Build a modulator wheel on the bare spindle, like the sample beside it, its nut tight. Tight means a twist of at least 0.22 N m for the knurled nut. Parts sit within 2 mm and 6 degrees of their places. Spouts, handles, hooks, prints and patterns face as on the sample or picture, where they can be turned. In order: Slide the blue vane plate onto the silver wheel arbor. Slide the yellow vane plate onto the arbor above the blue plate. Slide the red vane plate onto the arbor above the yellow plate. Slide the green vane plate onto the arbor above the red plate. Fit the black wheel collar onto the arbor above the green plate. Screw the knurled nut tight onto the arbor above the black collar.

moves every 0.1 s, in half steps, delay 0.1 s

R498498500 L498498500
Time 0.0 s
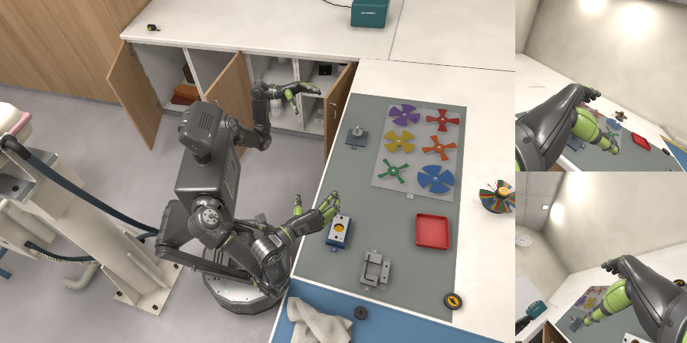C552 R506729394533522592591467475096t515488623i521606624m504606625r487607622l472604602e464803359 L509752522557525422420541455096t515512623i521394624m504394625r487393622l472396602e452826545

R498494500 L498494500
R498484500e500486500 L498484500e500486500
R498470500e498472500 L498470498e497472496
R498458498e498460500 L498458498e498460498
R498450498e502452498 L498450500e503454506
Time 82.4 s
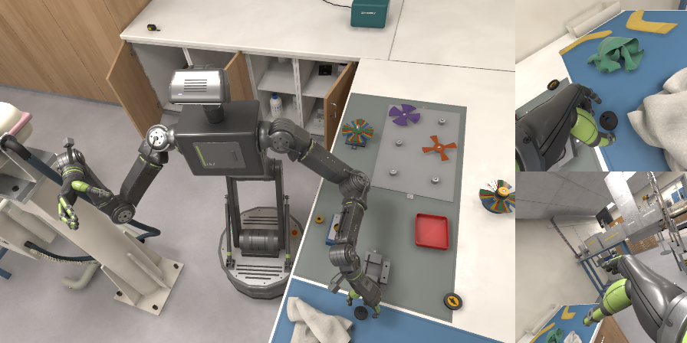C552 R350694381583522449457467416096t515488623i521606624m504606625r487607622l472604602e325768426 L533812334485596477416500554043t515494624i516414625m506456574r490460566l478461559e542775432

L500520502t500494500i500507500m500500499r500500499
L500512502t499498500i499500500m499500500r500501500
Lr500500501
Lt500501500m500500501r500500501
hold
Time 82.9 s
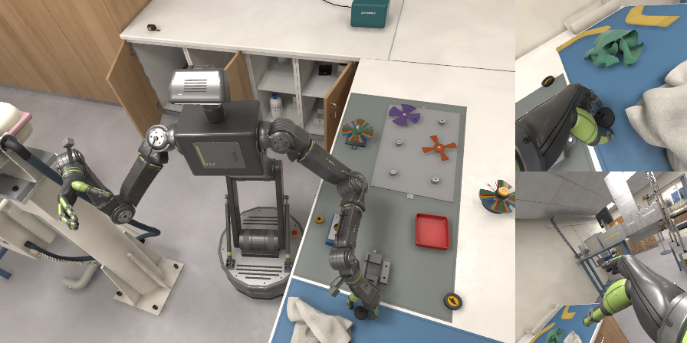C552 R350694381583522449457467416096t515488623i521606624m504606625r487607622l472604602e325768426 L533817334485596477416500554037t515489624i515417625m506456574r490460566l478461559e541777433

hold
Lt500489500i500513500
L498498502t500488500
L498498502500500500500t500488500i501512500
Lt500499500i501500500
Lt500494499i501508499m500500499r500500499
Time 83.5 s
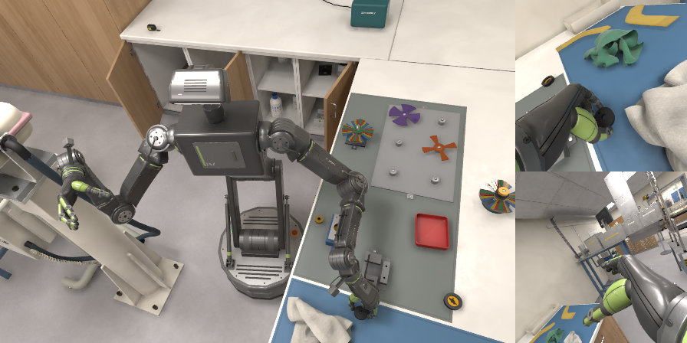C552 R350694381583522449457467416096t515488623i521606624m504606625r487607622l472604602e325768426 L532817334485596477416499554025t515481625i515426625m506456574r490460566l478461559e541777433

Lt501486497i502516496m500500497r500500497l501500497
Lt501480495i502522494
Lm500500497r500500497
Lt502478495i503521495m500500497r500500497l501500498
Lm500500497r500500497l500500498
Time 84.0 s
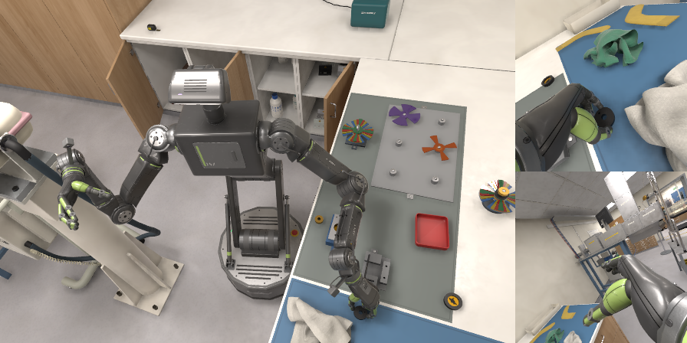C552 R350694381583522449457467416096t515488623i521606624m504606625r487607622l472604602e325768426 L532817334485596477416499554023t515481624i515428625m506456571r490460563l479461557e541777433

Lm500500497r500500497l500500498
Li502521494m500500497r500500497l500500498
hold
Lm500500497r500499497l500499498
L500492502
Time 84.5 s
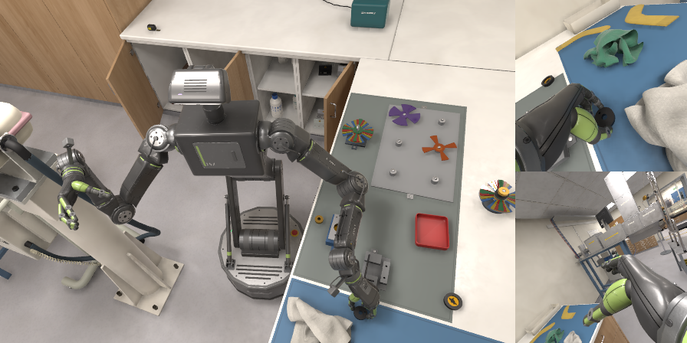C552 R350694381583522449457467416096t515488623i521606624m504606625r487607622l472604602e325768426 L532817334485596477416499554023t515481624i516429625m506456567r491460559l479460553e541777433

L500482502
L500466500m500499498r499499499l500499499
L500452500
L500434502
L498418502r500498499e515470483
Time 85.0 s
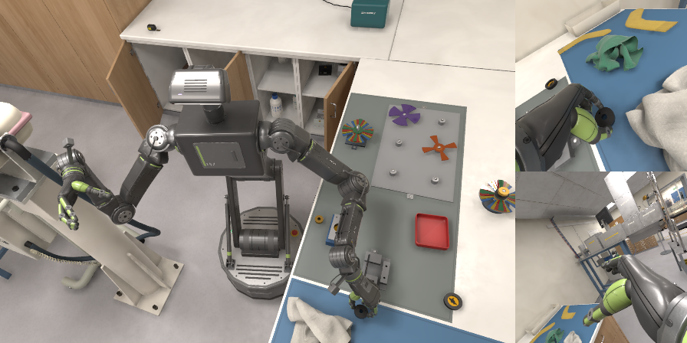C552 R350694381583522449457467416096t515488623i521606624m504606625r487607622l472604602e325768426 L533811334485596477416500554024t515481624i516429625m506455563r490459557l478459551e542775432

L500410502
L500414502
L498434502
L498468502
hold
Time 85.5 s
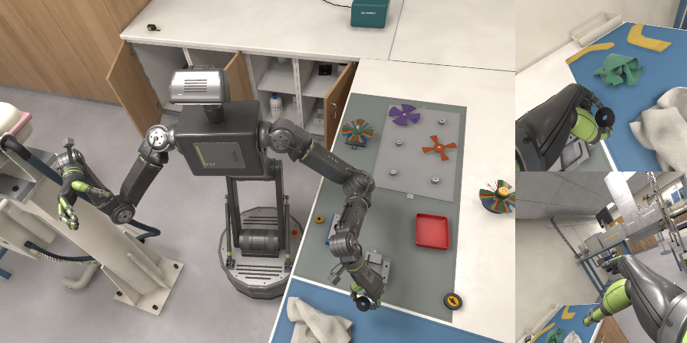C552 R350694381583522449457467416096t515488623i521606624m504606625r487607622l472604602e325768426 L532789334485596477416500554024t515481624i516429625m506455563r490457556l478459551e545768427

hold
hold
hold
B498500502
B490501508
Lt503478495i502521494 B479502517
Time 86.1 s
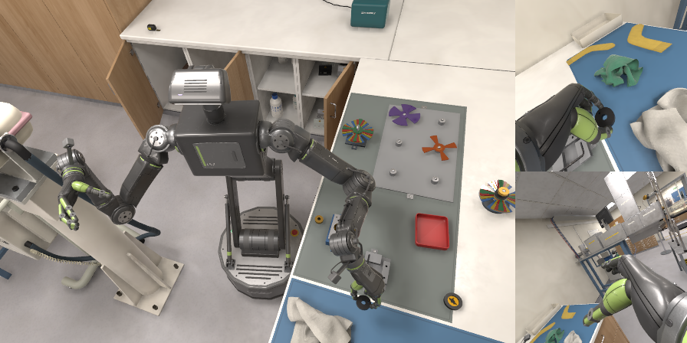C552 R351694380583522450458467415096t515488623i521606624m504606625r487607622l472604602e325768426 L533790335485596478415500553024t515481624i516429625m506455563r490457556l478459551e545768428

B468502527
B459502535
B451503542
B444503547
B439503551
